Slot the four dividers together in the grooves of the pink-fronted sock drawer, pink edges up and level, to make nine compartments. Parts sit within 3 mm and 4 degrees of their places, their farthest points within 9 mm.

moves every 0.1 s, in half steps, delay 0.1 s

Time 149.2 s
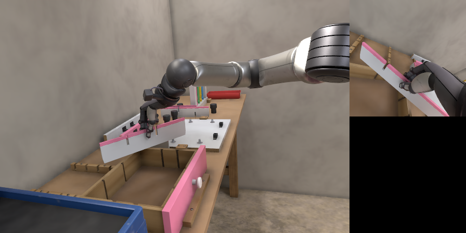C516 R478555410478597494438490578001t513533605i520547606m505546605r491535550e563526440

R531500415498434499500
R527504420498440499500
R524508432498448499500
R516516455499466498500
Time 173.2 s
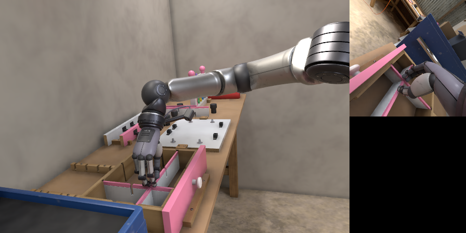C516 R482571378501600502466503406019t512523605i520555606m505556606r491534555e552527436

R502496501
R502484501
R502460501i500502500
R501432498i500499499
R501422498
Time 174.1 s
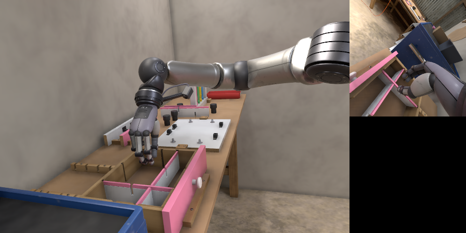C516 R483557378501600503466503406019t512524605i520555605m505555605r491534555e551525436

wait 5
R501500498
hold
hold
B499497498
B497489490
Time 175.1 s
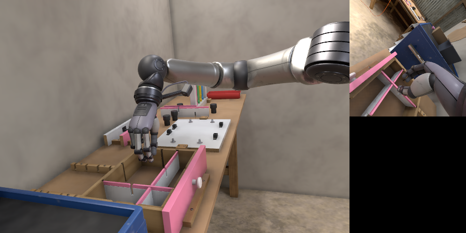C516 R482556378501600503466503406019t512524605i520555605m505555605r491534555e550525436

B494476479
R499502504 B490464469
B487454461
B485447454
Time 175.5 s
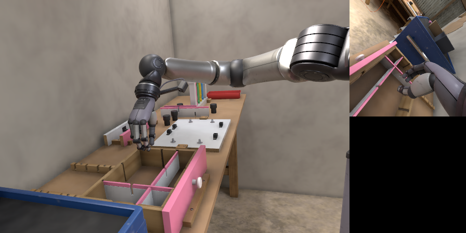C516 R479556399501600503459503409019t512524605i520555605m505555605r491534555e551525448

B484442450
B482440448
B482441448
B483444451
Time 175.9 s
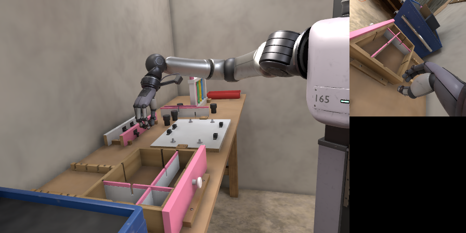C516 R476557444502600502446503416019t512524605i520555605m505555605r491534555e555525481

B486450456
B488458463
B491468472
B495480482
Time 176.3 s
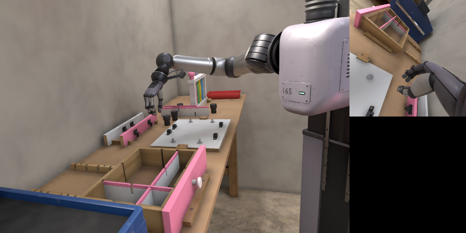C516 R480556482502600502436503424019t512524605i520555605m505555605r491534555e563525510

B498492493
hold
R500498494
hold
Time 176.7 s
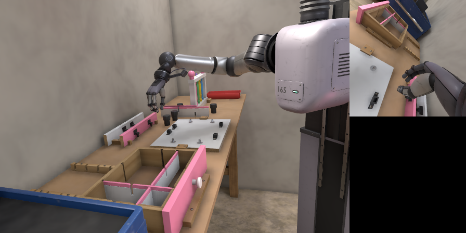C516 R482556487502600502434503425019t512524605i520555605m505555605r491534555e566525517

hold
hold
hold
hold
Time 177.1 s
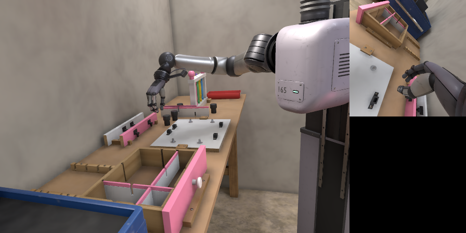C516 R481556488502600502434503425019t512524605i520555605m505555605r491534555e566525517

R501500504500506500500
R500500515500514500500
R499500529499526502500
R499500543497540503500
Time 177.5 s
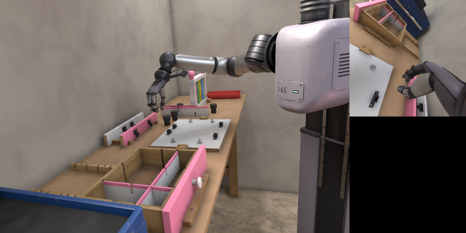C516 R481556489502600502430503428019t512524605i520555605m505555605r491534555e566525517

R499502558497554505500
R500502568497562505500
R501502573498566506500
R503502573498568506500
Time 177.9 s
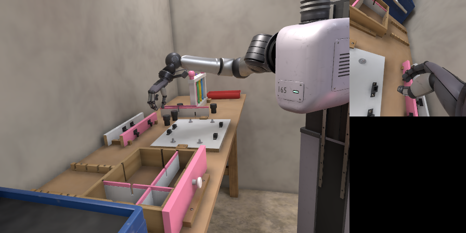C516 R481557500499600499411499455019t512524605i520555605m505555605r491534555e573527516

R506502572500570506500e535512495
R506502572500570506500e531512494
R508502570500570506500e524510494
R508502570501568504500
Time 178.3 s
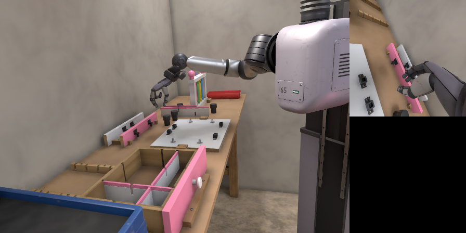C516 R482558513496600500400496496019t512524605i520555605m505555605r491534555e579529515

R511502569503568505500
R513502568503570505500
R515502566505570505500
R517502567505570505500e501508498
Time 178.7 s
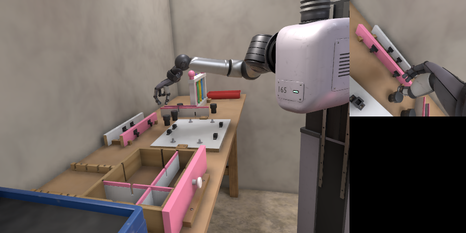C516 R484558526493600503408493538019t512524605i520555605m505555605r491534555e582530515

R520504565505570505500
R524504564505570505500
R529502562505568505500
R532500560505568503500
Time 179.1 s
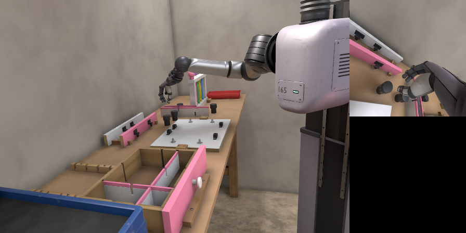C516 R488559539493599509433489573019t512524605i520555605m505555605r491534555e582531515

R536502559505568503500
R540502558506570502500
R545504556508570502500
R548504554508570500500
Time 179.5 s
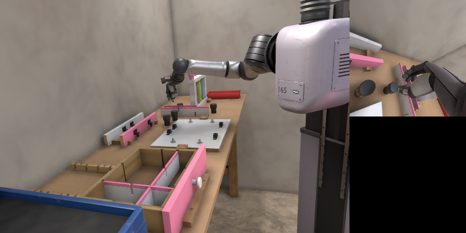C516 R495560550496599514469485594019t512524605i520555605m505555605r491534555e580530515

R548506554506568500500e477466510
R547512556506568500500e472450513
R542520551507562498500e470442513
R536526543505552497500e469456508
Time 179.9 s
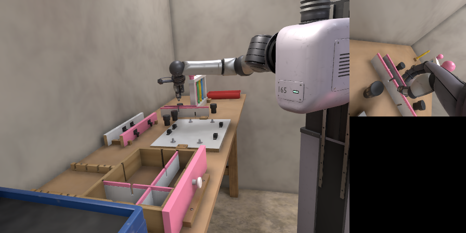C516 R504562560503598518511482598019t512524605i520555605m505555605r491534555e576525517

R524530527504534499500e476476504
R511528513502518501500e483490502
R503522503
R501516498
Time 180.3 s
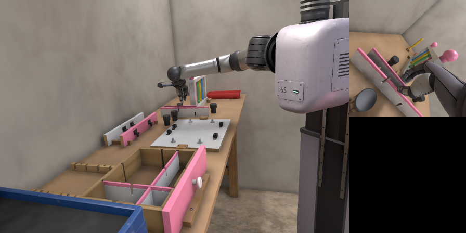C516 R508567565507598519530479593019t512524605i520555605m505555605r491534555e572520518

hold
hold
R501500498
hold
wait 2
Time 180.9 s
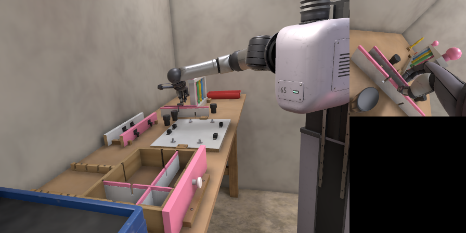C516 R508569565507598519530480593019t512524605i520555605m505555605r491534555e572520518

R499508498
R501518498
R501536498
R501546498502502501500
R501544498
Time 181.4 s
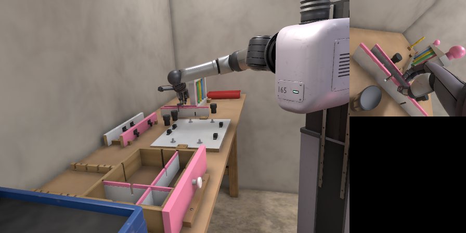C516 R508572565507598519530480593019t512524605i520555605m505555605r491534555e571520518

R501534498
hold
hold
R501500498
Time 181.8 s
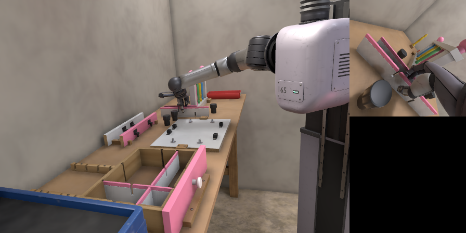C516 R508579565507598520531479593019t512524605i520555605m505555605r491534555e569520518

hold
hold
Rt500505500i500496500m500496500
Rt500506500m500495500
Rt500506500i500495500m500495500
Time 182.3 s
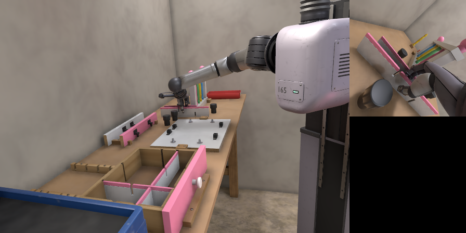C516 R508579565507598520531479593015t512525605i520554605m505553605r491534555e569520518

Rt500506500i500495500m500495500
Rt500506500i500495500m500495500
Rt500506500i500495500m500495500
Ri500495500
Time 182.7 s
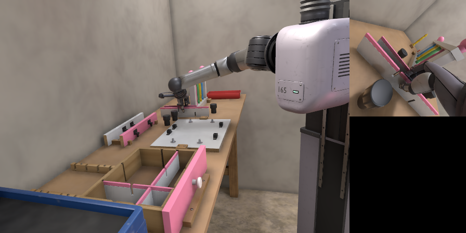C516 R508579565507598520531479593003t512532605i520548605m505548606r491534555e569520518

Rt500504499i500499500m500498499
Rt501508497i499498499m500497498r500500499
Rt501509496i499498498r500500497
R501496498t501510497i499495498m500494498
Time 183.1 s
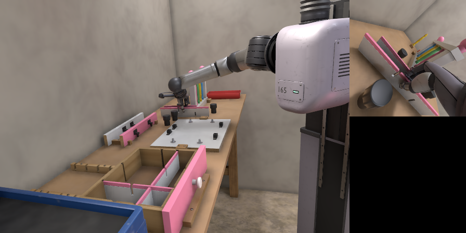C516 R508579565507598520531479593001t512533605i520547606m505547606r491534555e569520518

R499486498
R499472498r500500498
R499446498
R501420498
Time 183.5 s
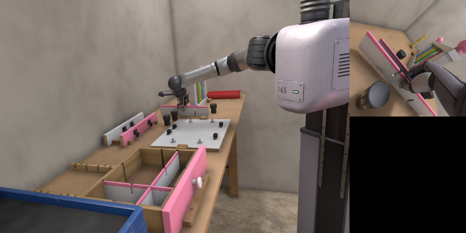C516 R508576565507598520531479593001t513533605i520546605m506546606r491534552e570520518

R501404496r500501498
R501404496
R501424498e504486501
R501446498e499480502
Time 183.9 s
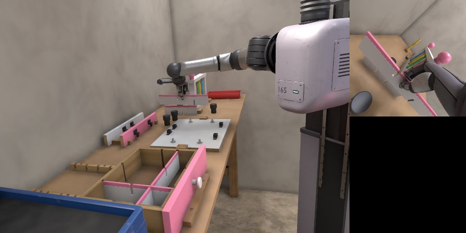C516 R508560565507598520531479593001t513533605i520546605m506546606r491535549e572519518

R501472498
hold
R499496498
hold
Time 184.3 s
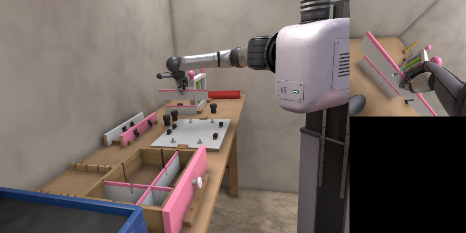C516 R508555565507598520531479593001t513533605i520546605m506546606r491535549e573516518

hold
hold
hold
R503498488
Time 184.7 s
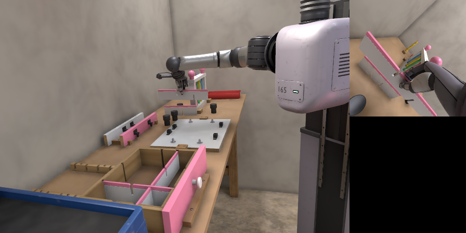C516 R508555565507598520531479593001t513533605i520546605m506546606r491535549e572516518

R508498477e510492501
R516498455e525480500
R523498436e527468501
R528496425
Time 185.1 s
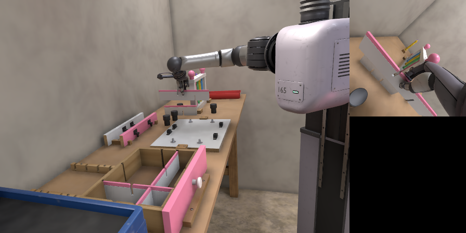C516 R510556560507598520531479593001t513533605i520546605m506546606r491535549e574515518

R529498423
R523498438
R516498457
R506498477
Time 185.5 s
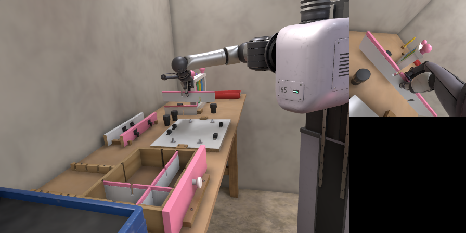C516 R514555548507598520531479593001t513533605i520546605m506546606r491535549e580512518

hold
hold
hold
Re498458499
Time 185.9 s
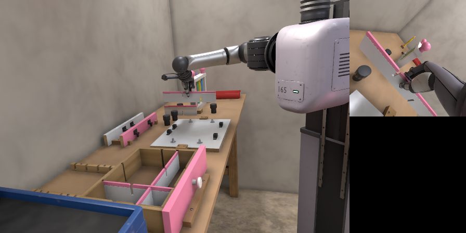C516 R515555547507598520531479593001t513533605i520546605m506546606r491535549e580512518

Rt502510497i499497499e498458499
R499498496
hold
hold
